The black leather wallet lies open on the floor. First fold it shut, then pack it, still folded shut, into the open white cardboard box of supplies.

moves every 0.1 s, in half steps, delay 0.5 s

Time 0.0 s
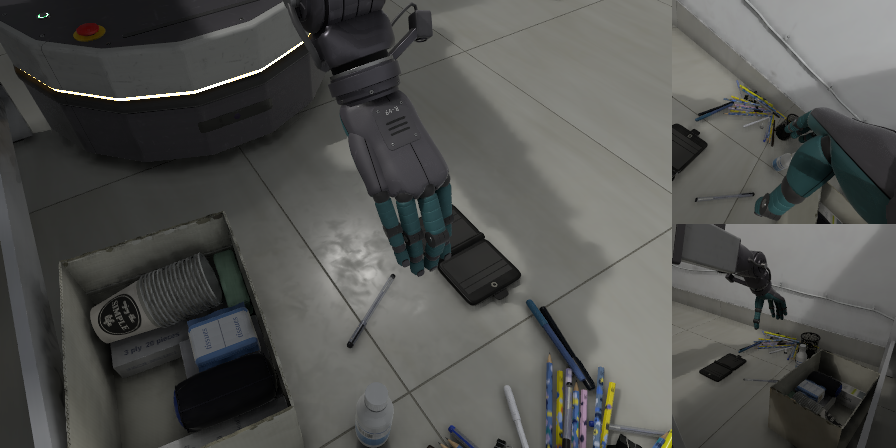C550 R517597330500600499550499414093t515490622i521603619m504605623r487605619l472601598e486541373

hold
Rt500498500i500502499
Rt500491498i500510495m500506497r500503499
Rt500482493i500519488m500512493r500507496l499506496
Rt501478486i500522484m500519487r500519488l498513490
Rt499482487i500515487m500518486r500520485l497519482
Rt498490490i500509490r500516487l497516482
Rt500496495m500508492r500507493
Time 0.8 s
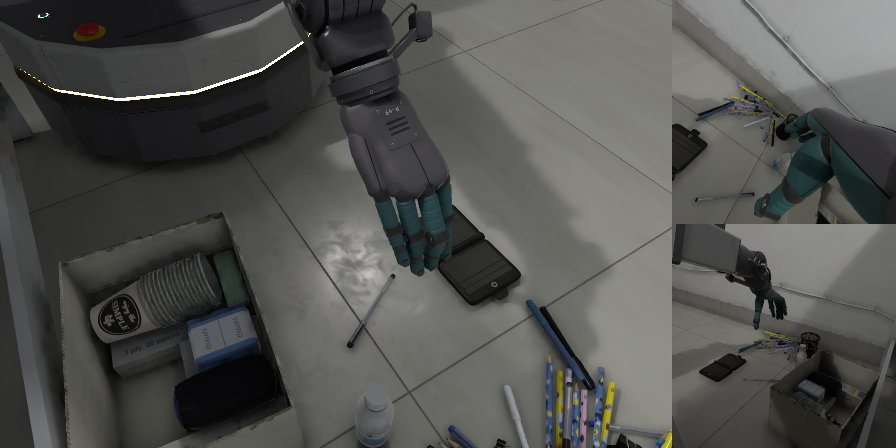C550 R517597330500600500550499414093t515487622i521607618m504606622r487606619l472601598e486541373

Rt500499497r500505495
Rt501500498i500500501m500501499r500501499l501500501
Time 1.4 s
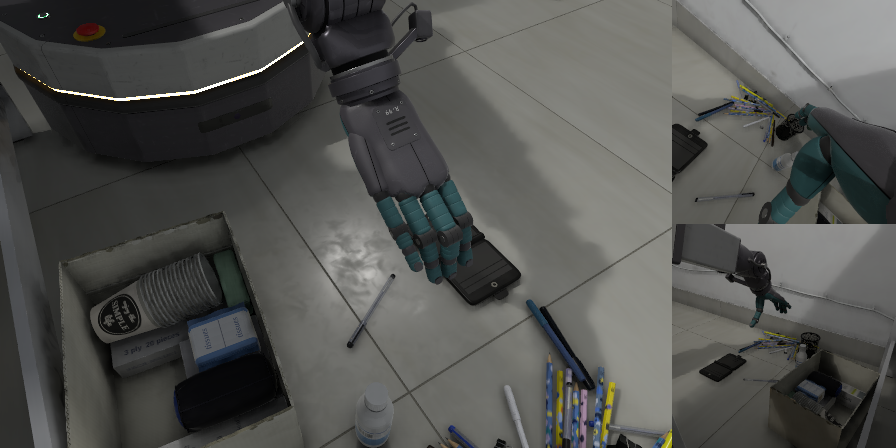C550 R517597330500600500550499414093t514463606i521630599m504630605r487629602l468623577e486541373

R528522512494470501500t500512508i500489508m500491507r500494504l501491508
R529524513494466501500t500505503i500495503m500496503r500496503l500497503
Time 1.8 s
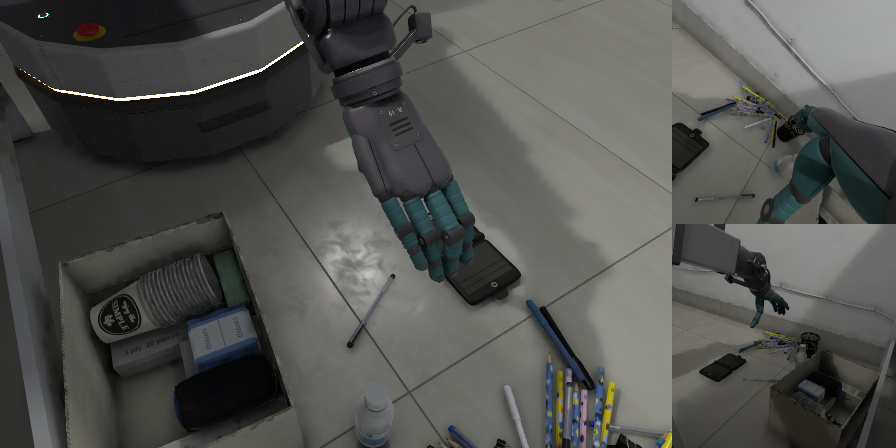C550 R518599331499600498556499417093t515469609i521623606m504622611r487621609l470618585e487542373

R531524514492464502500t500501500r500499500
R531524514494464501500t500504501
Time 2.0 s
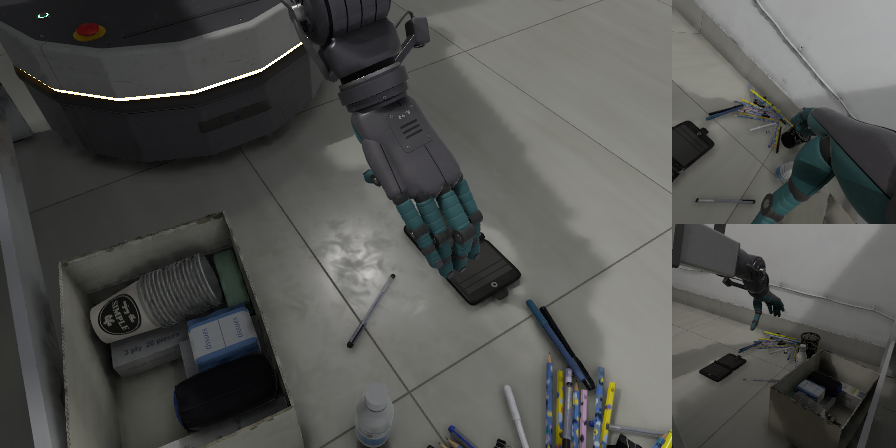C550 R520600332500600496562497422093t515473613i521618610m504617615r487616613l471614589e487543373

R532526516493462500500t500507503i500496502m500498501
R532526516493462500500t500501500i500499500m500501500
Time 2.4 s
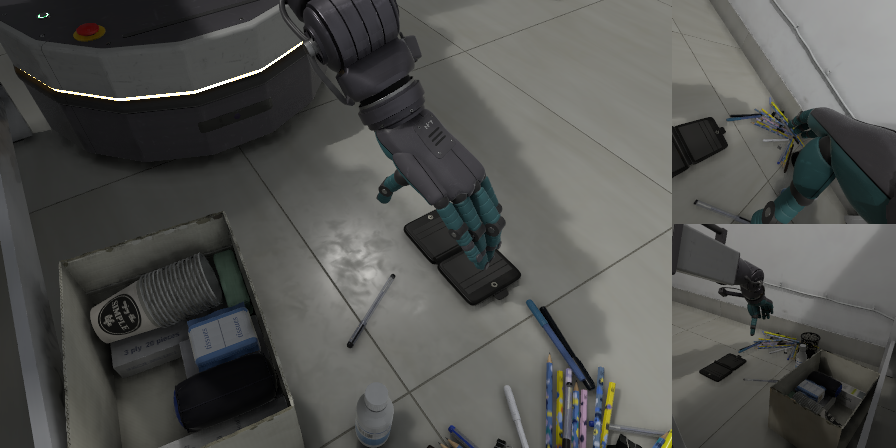C550 R528606335499599489584495445093t515479616i521612614m504613618r487614615l471609593e490549372

R531524514494462501500
R530524512494462501500
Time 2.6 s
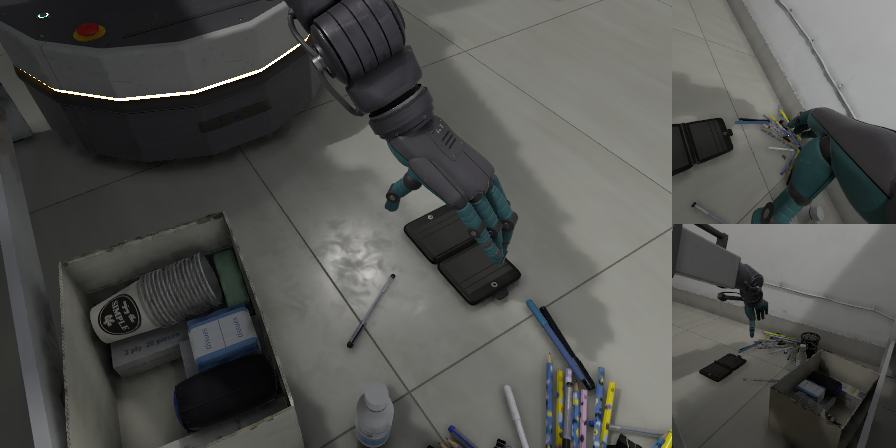C550 R531608336500599487589494455093t515481617i521612615m504613618r487613615l471609593e491551372

R530526515492464502500
R530526515492464502500
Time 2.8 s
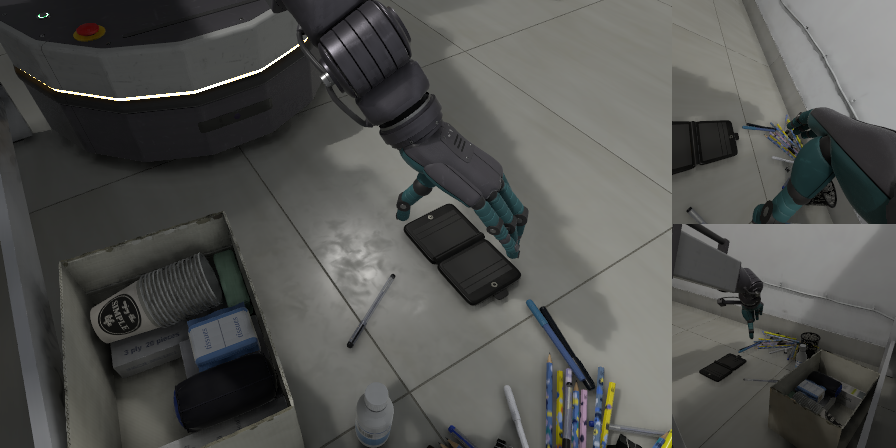C550 R535612339502599484596494472093t515482618i521610615m504613618r487613615l471609593e493555371

R531524514494464501500
R531524514494464501500
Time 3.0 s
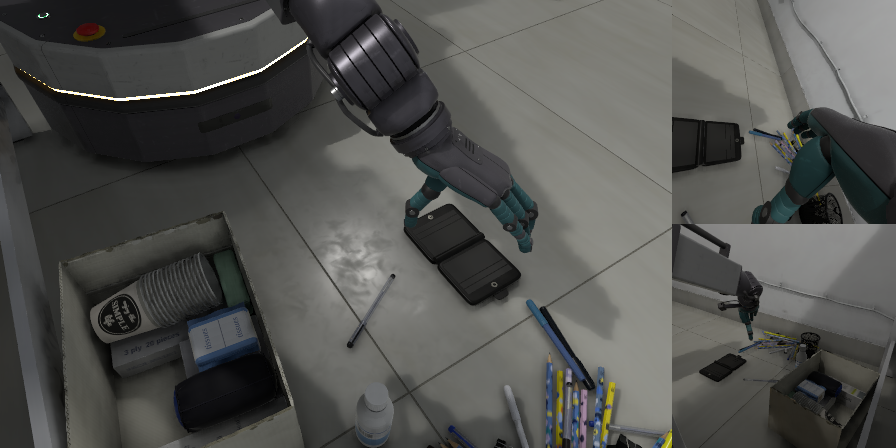C550 R539614340503598481599494486093t515482618i521612614m504613619r487613615l471609593e495557369

R529524513494464501500
R529526513494462501500
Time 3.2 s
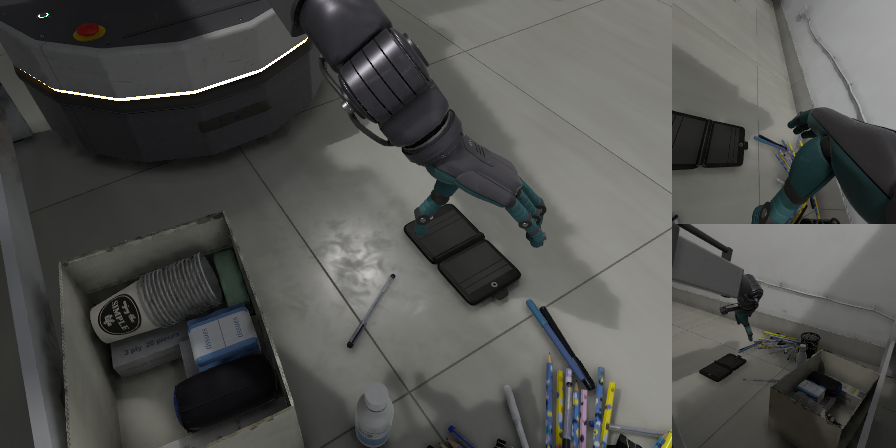C550 R542617342505598478600495500093t515482618i521612614m504613619r487613615l471609593e498560368

R529524513495464503500
R528522512495468503500
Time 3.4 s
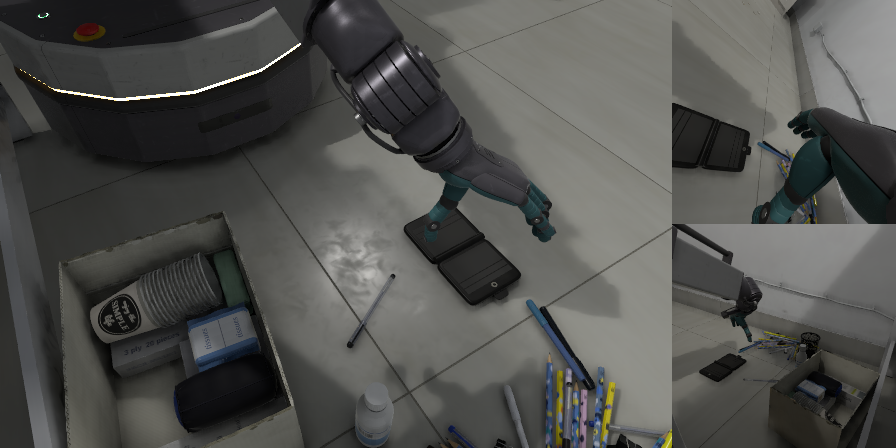C550 R546620343507597476599496515093t515482618i521612614m504613619r487613615l471609593e501562366

R521516509496476500500
R513510506496484500500
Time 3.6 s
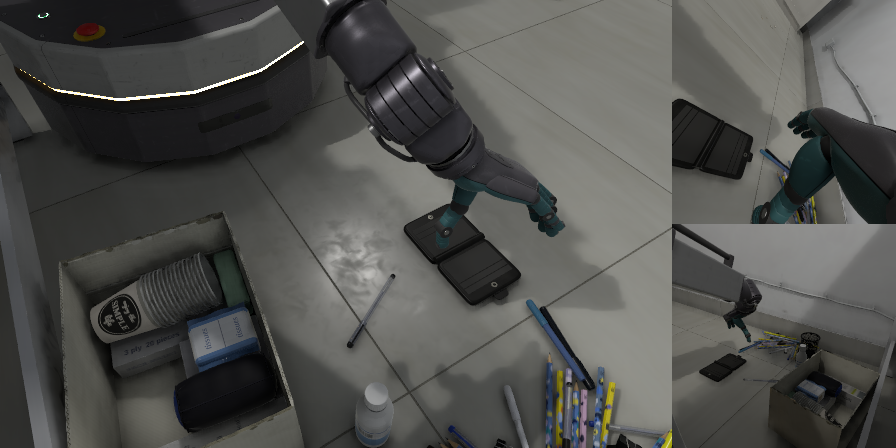C550 R548622345509596475597497525093t515482618i521612614m504613619r487613615l471609593e503563366

R506504503498490501500
R503502501
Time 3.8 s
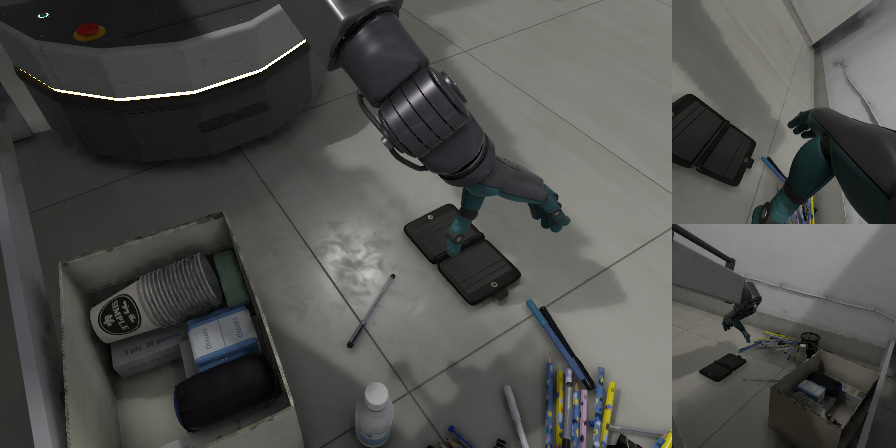C550 R552626346513596474591499542093t515482618i521612614m504613619r487613615l471609593e508567363

hold
hold
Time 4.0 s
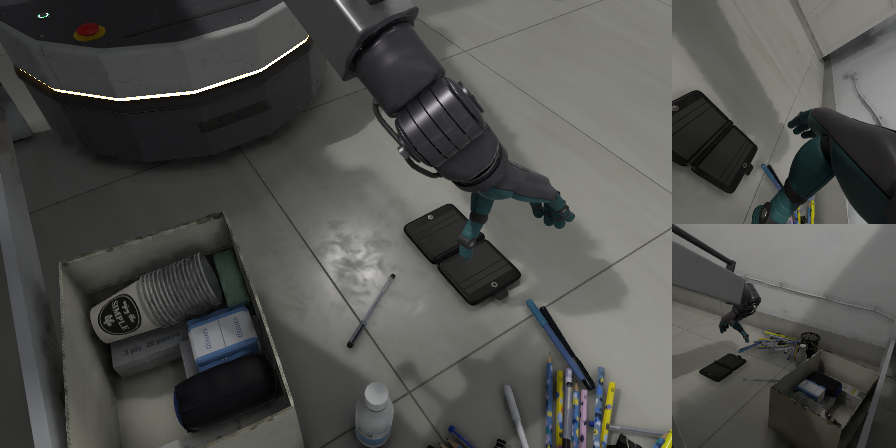C550 R555627347514595474587501549093t515482618i521612614m504613619r487613615l471609593e510568362

hold
R500504500
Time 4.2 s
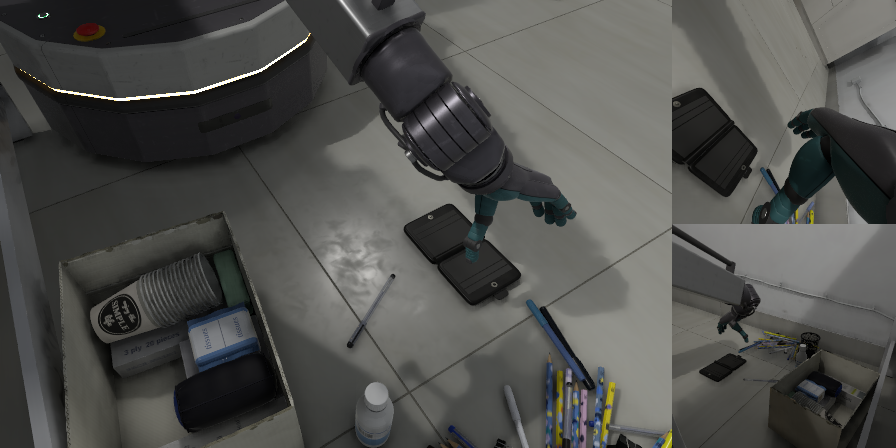C550 R556628348515595473585502553093t515482618i521612614m504613619r487613615l471609593e512569362

R500516500e500518500
R500534500e500534500
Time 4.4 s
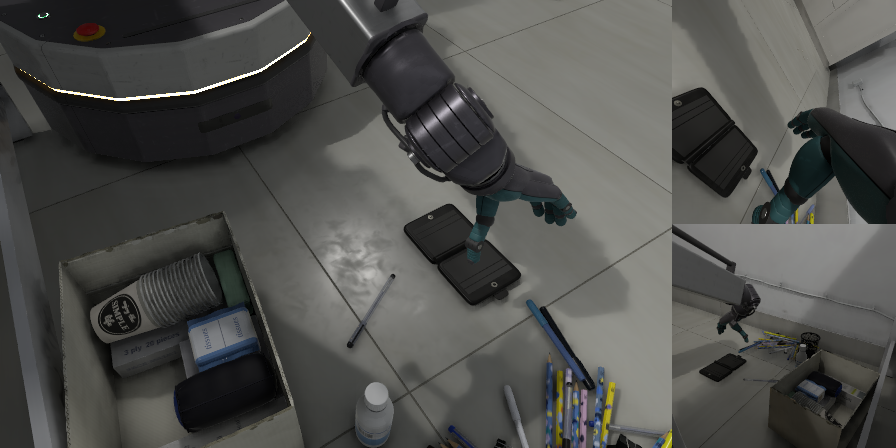C550 R556628348515595473584502554093t515482618i521612614m504613619r487613615l471609593e512569361

R500546500e500546500
R500552500e501552502
R500548500e500548500
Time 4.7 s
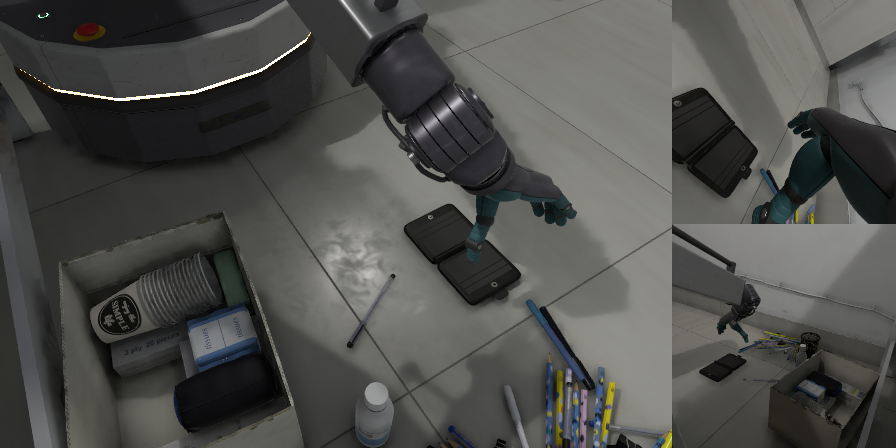C550 R556629348515595473584502554093t515482618i521612614m504613619r487613615l471609593e512570361

R500544500e500544500
R498540501e498542501
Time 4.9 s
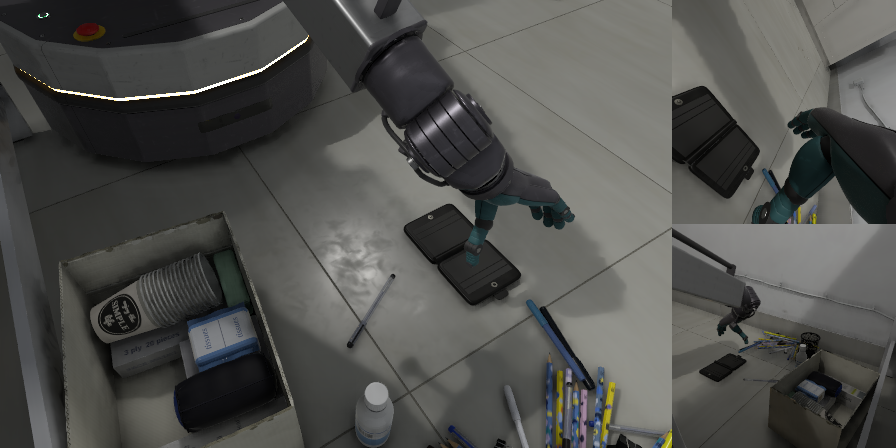C550 R556632348515595473584502554093t515482618i521612614m504613619r487613615l471609593e512573361

R498534501e498536501
R500520500e501522502
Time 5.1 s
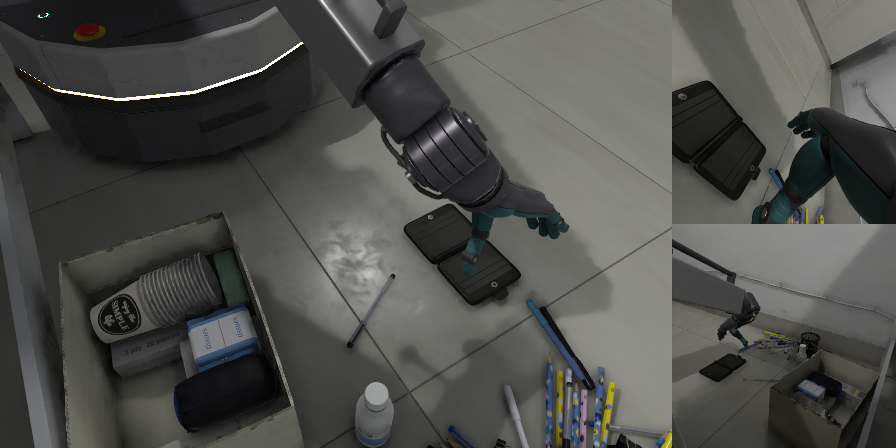C550 R556638348515595473584502554093t515482618i521612614m504613619r487613615l471609593e512579361

hold
hold
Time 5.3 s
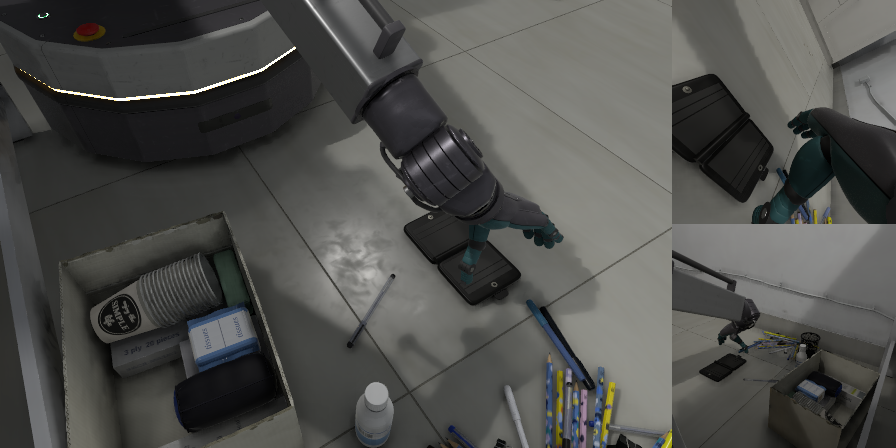C550 R556642348515595473584502554093t515482618i521612614m504613619r487613615l471609593e512582361

hold
hold
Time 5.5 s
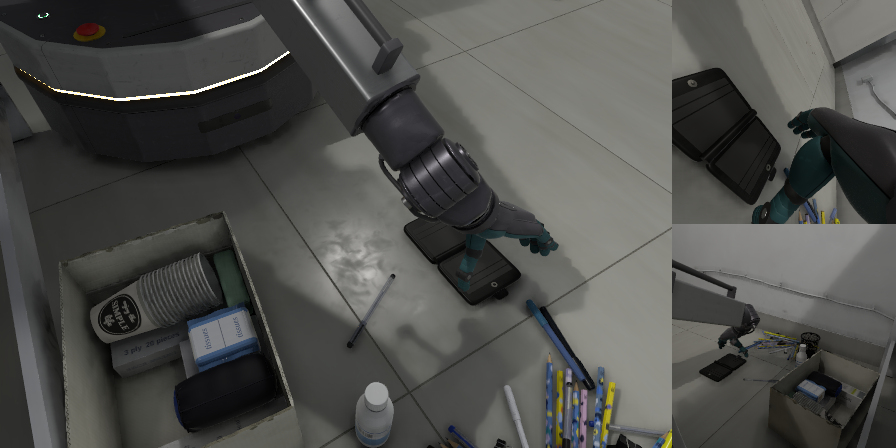C550 R556647348515595473584502554093t515482618i521612614m504613619r487613615l471609593e512588361

hold
R499502498
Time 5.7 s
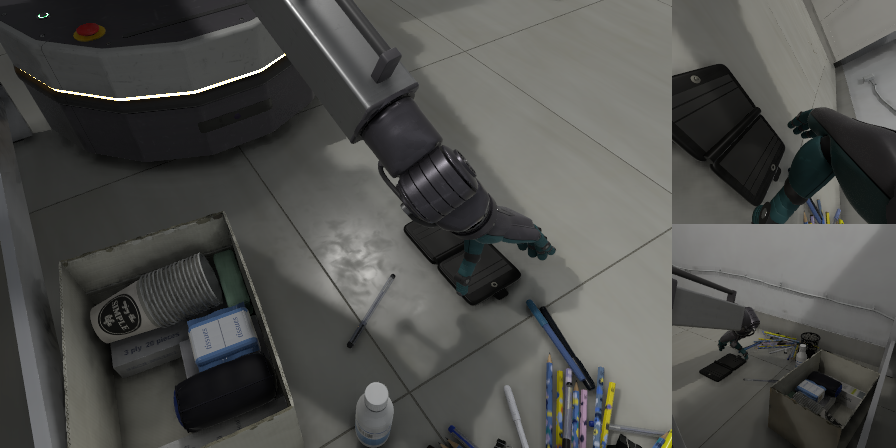C550 R556648348515595473584502554093t515482618i521612614m504613619r487613615l471609593e512589361

R498506497
R496510498
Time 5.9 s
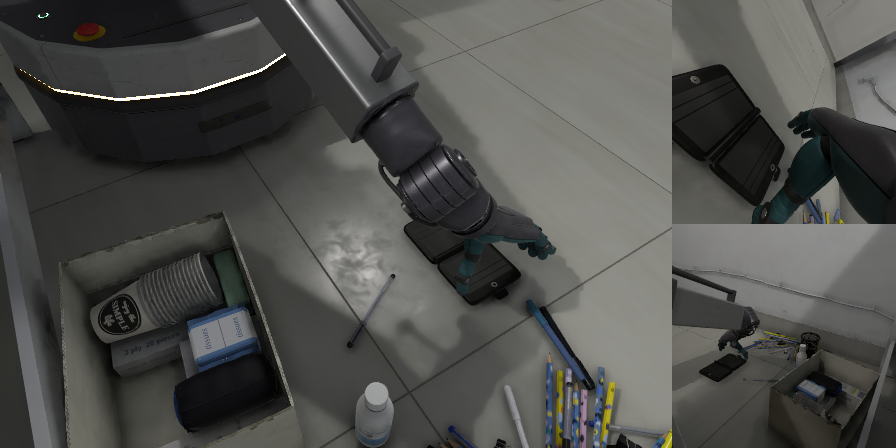C550 R556648348515595473584502554093t515482618i521612614m504613619r487613615l471609593e512589361

R496510498
R498510497
R498510497
R496510498
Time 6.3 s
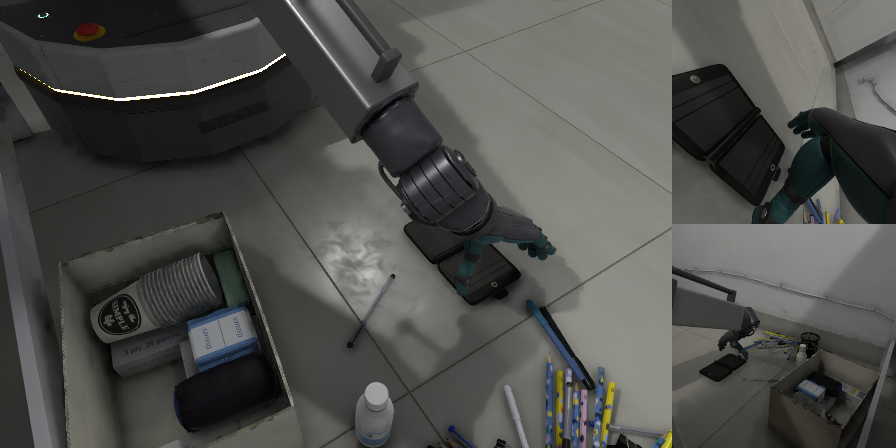C550 R556648348515595473584502554093t515482618i521612614m504613619r487613615l471609593e512589361

R497510499
R500510500
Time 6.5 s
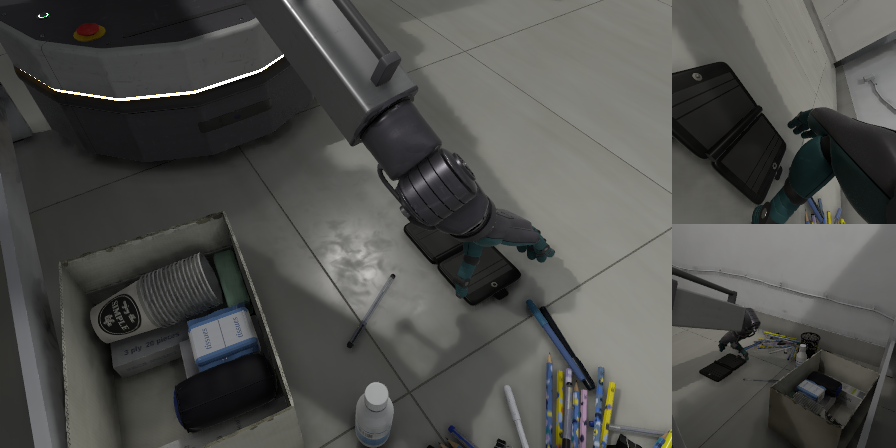C550 R556649348515595473584502554093t515482618i521612614m504613619r487613615l471609593e512590361

R500508500
R500508500
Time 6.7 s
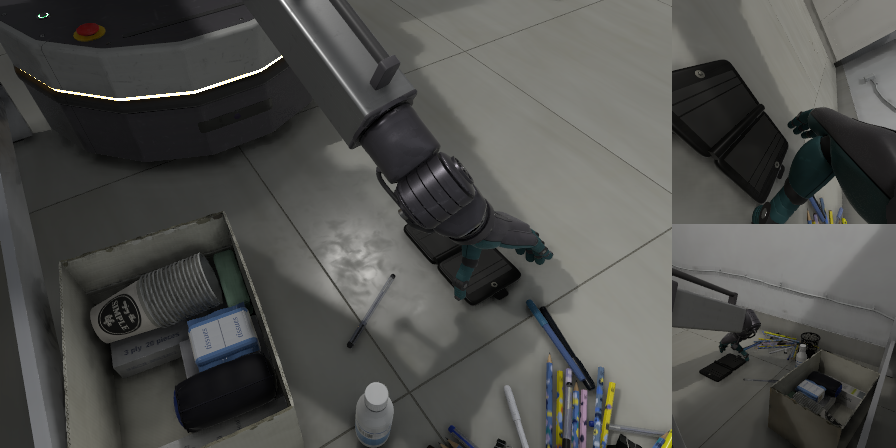C550 R555651347515595473584502554093t515482618i521612614m504613619r487613615l471609593e512592360

R500508500
R500506500
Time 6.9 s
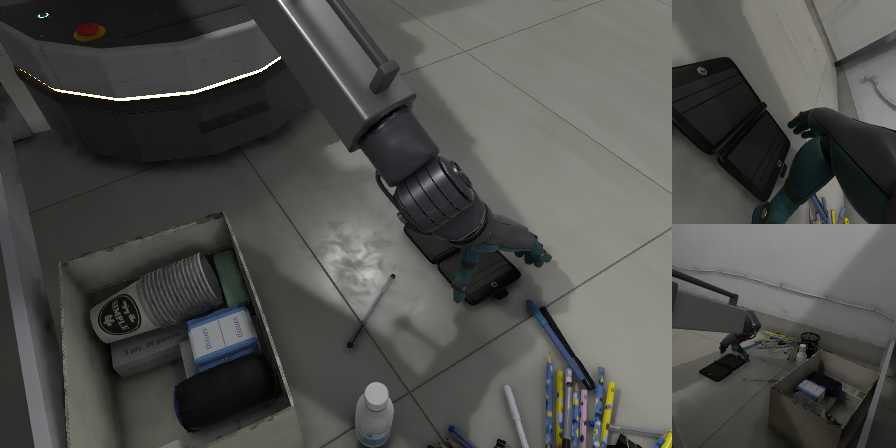C550 R555651347515595473584502554093t515482618i521612614m504613619r487613615l471609593e512592360

R500506500
R500508500
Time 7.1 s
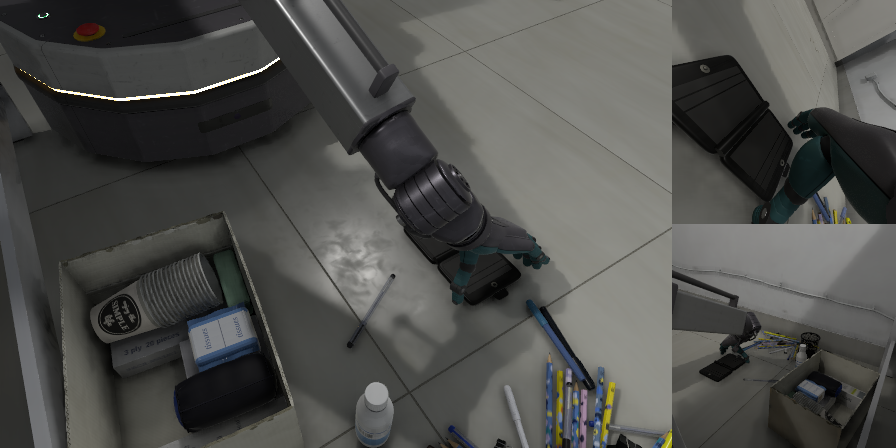C550 R555653347515595473584502554093t515482618i521612614m504613619r487613615l471609593e512593360

R500508500
R500500500
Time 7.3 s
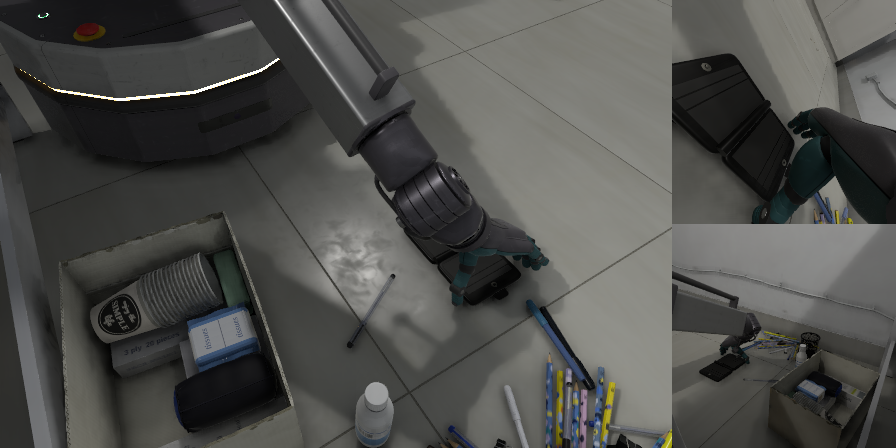C550 R555654347515595473584502554093t515482618i521612614m504613619r487613615l471609593e512594360

hold
hold
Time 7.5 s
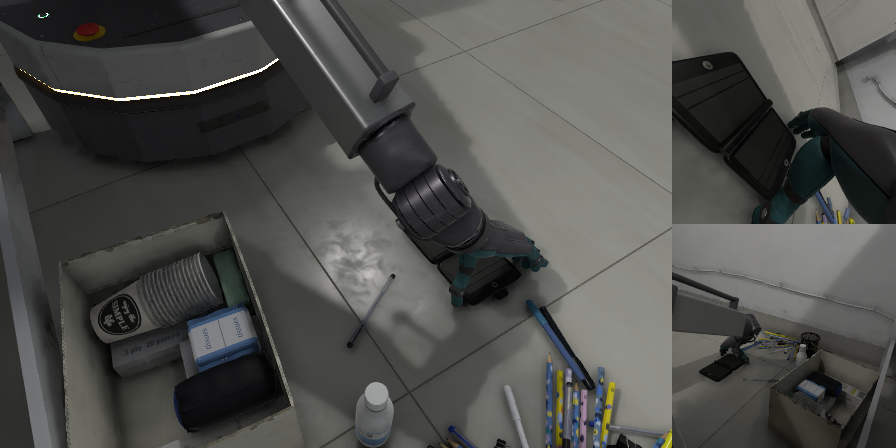C550 R555654347515595473584502554093t515482618i521612614m504613619r487613615l471609593e512595360

hold
hold
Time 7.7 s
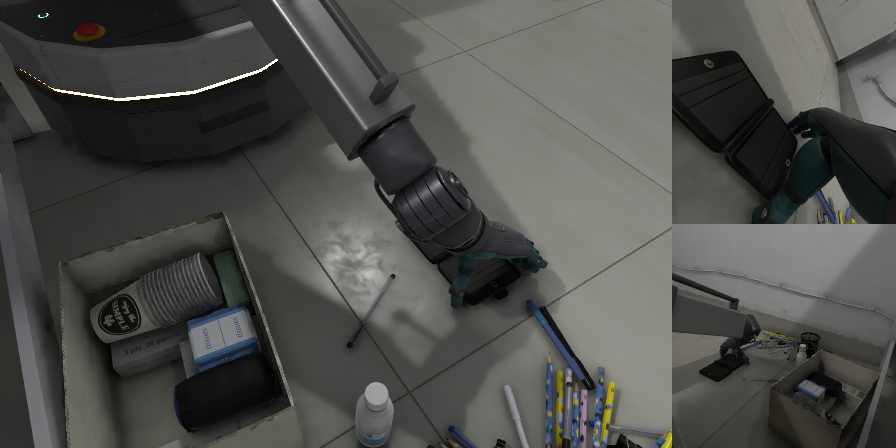C550 R555655347515595473584502554093t515482618i521612614m504613619r487613615l471609593e512595360

hold
R500498500
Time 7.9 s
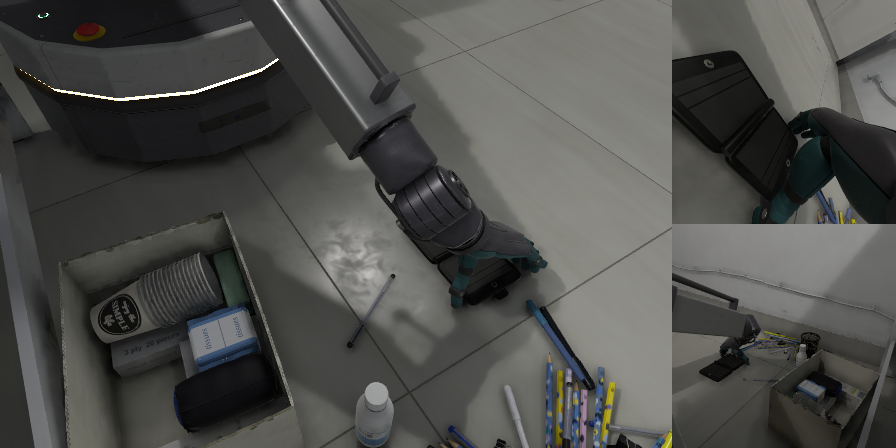C550 R555655347515595473584502554093t515482618i521612614m504613619r487613615l471609593e512595360

hold
R500498500
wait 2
Rt500502501i500497501m500497501r500499501l500499501
Rt500506503i500494503m500493503r500496503l500496503
Rt500509504i500491505m500490504r500493504l500493505
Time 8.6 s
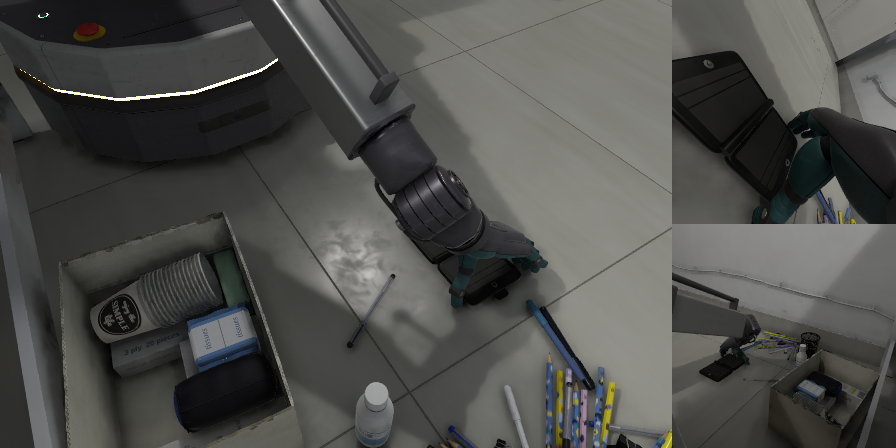C550 R555655347515595473584502554093t515482618i521612614m504613619r487613615l471609593e512595360

Rt500510503i500490505m500489503r500490504l500492505
Ri500495502m500496501r500494502
Ri500498501m500497501r500497501
Rt501498499i500499500r500496500
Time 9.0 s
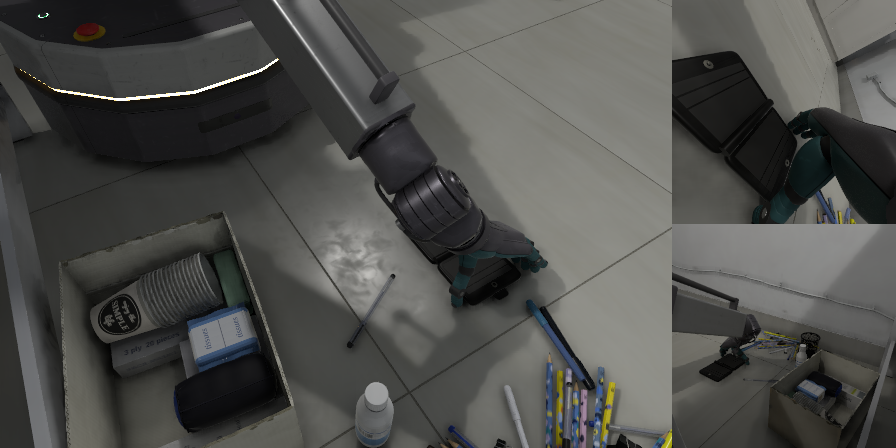C550 R555655347515595473584502554093t515484619i521609616m504610620r487612616l471608594e512595360

R502504499t501502500i500497501m500497501r500494500l501497502
hold
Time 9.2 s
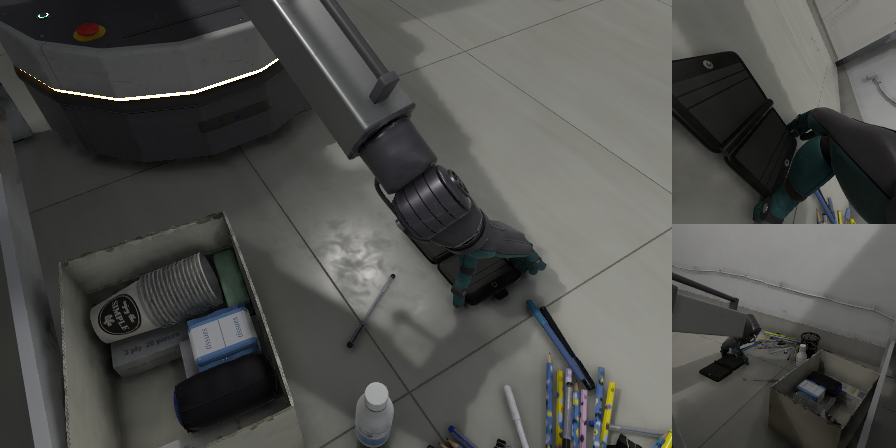C550 R555654347515595473584502554093t514487620i521606618m504606622r487608618l471604597e512595360

R499504498t500503501m500498500
hold
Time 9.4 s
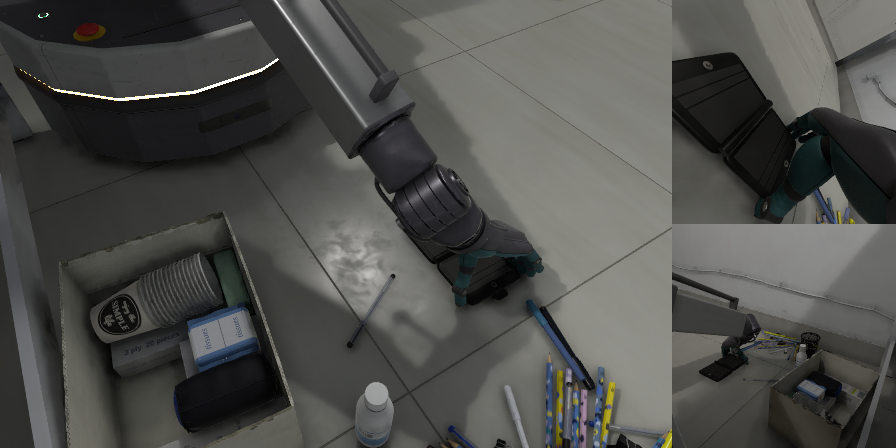C550 R555654347515595473584502554093t514488621i521604619m504603623r488604619l471600599e512595360

hold
Rm500498500r500499500l500499500
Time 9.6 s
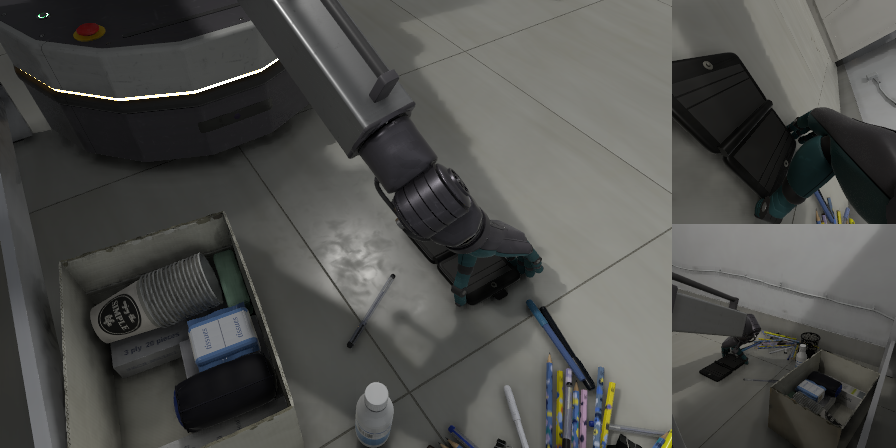C550 R555654347515595473584502554093t514488621i521604619m504603623r488601620l471599599e512595360

R500500500
R500496500501500497500
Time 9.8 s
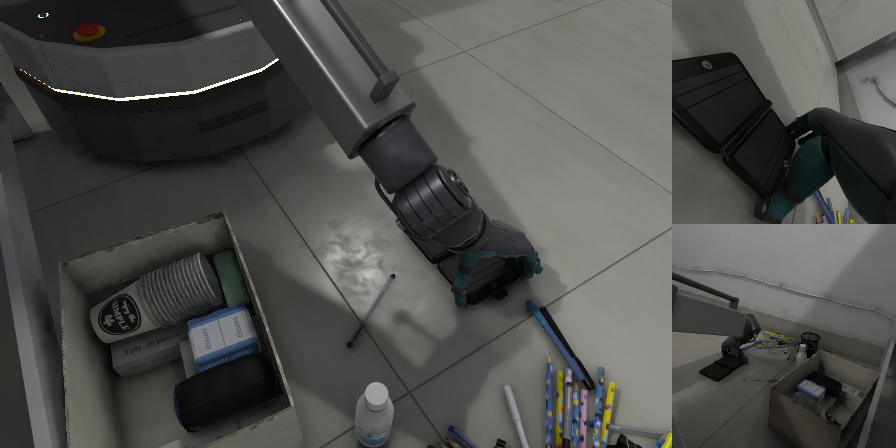C550 R555654347516595473584501554093t514488620i521603619m504602623r488598619l472597601e512595360

R499490498502502496500
R499480498505502497500
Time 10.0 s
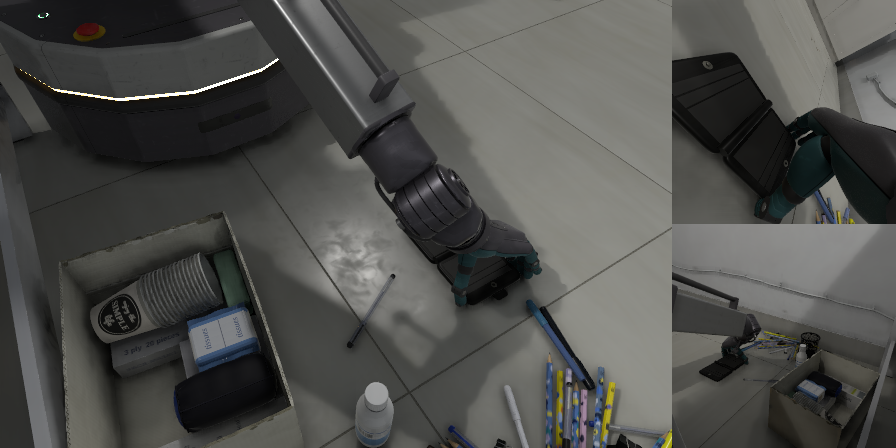C550 R555654347515595473584502554093t514489621i521604619m504602623r488598619l472597601e512595360

R499470503506500499500
R499466505507500500500
R495466507506500503500
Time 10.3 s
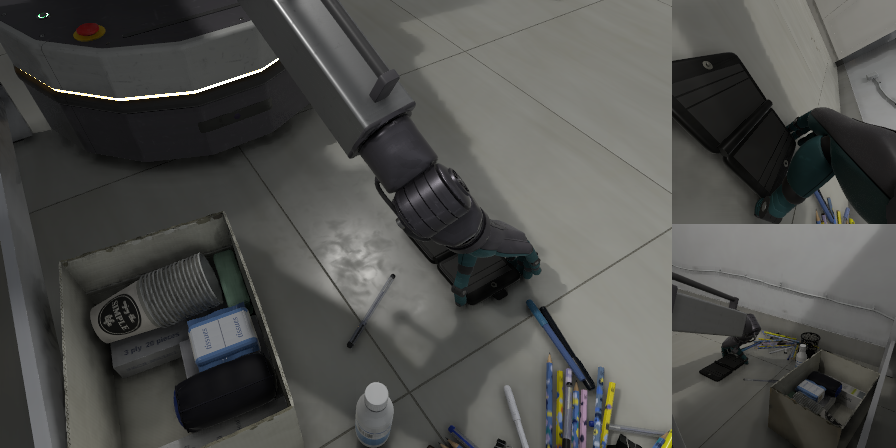C550 R555654347515595473584502554093t514489621i521604619m504601623r488597619l472596601e511594360

R493464511506500503500t499503500m500498500l500500501
R492464514506500503500
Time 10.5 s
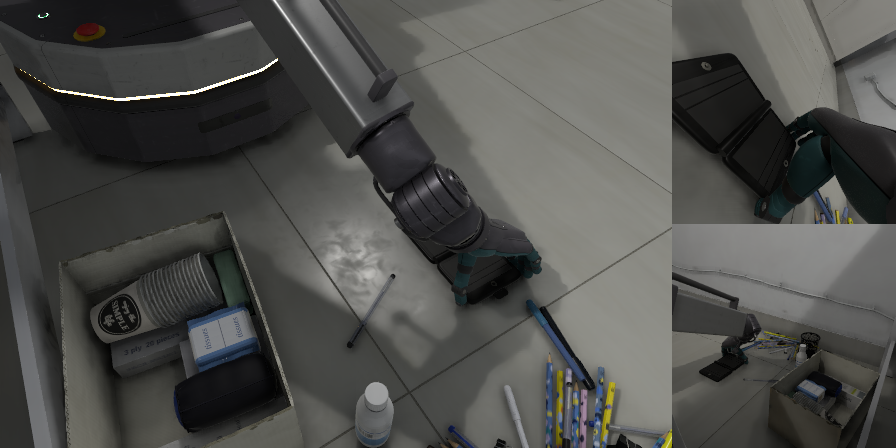C550 R555653347516595474584500553093t515489621i521603619m504601623r488597619l472596601e511594360

R491468517506500503500t499502500i500499500
R489474518505500501500t500501500m500496500
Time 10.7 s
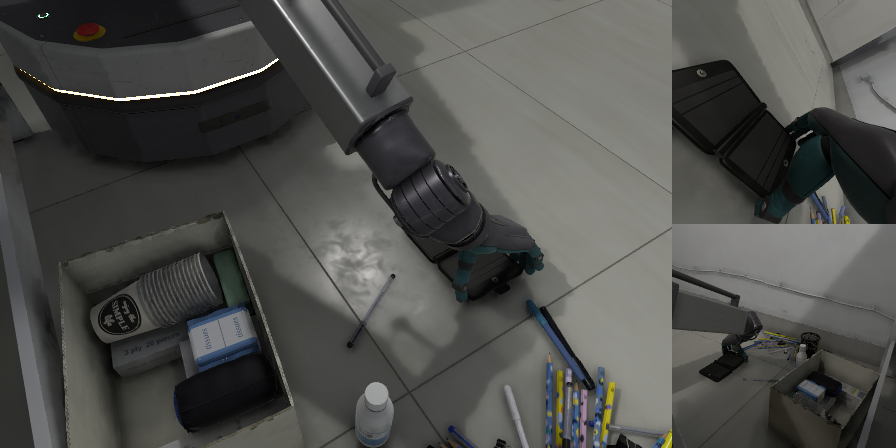C550 R555650347517596476585499553093t515489621i521603619m504601623r488597619l472596601e511591360

R489476520497500499500
R487480521487500494500
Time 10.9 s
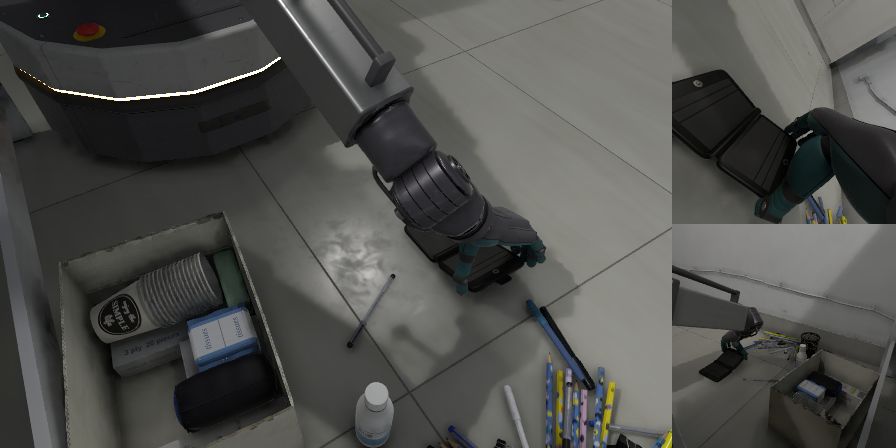C550 R554646348516596478585498553093t515489621i521602619m504602623r488597619l472596601e510588359

R486484524477500488500
R487488526470502485500
